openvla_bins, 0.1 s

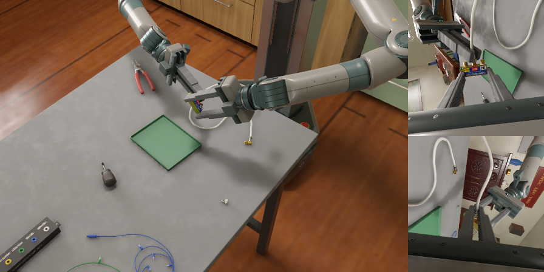R -11 -119 1276, 57 72 -39, 18 -58 -79, 10. L -26 -85 1242, -78 8 62, 48 72 50, 54. Camera 1020, 0 -66 -76

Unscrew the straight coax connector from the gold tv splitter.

128 128 128 135 117 137 1 128 128 128 121 138 119 88
